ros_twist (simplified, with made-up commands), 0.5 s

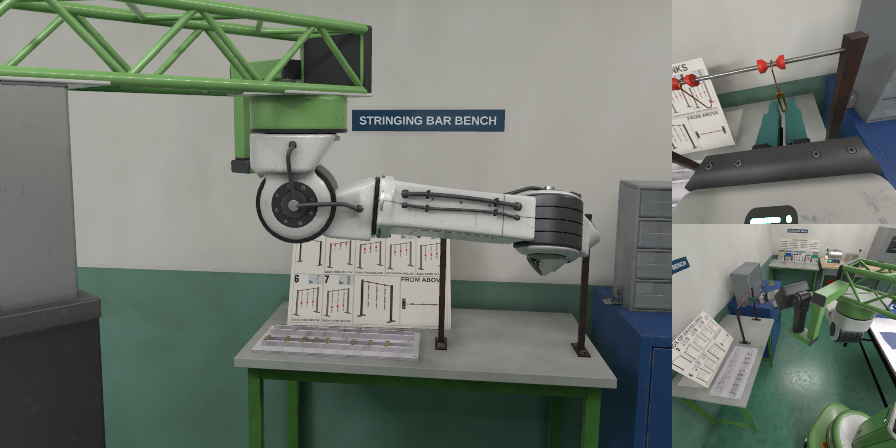R 1094 -9 1068, 77 58 -26, 60 -80 0, 11. Base. Camera -325 -743 1337, 69 71 -14, 71 -70 0

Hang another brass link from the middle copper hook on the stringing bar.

twist: {linear: {x: -0.033, y: -0.018, z: 0.002}, angular: {x: 0.00, y: 0.01, z: -0.01}}
gripper: {position: 0.018}
cmd_vel: {linear: {x: 0.000, y: 0.000}, angular: {z: 0.000}}
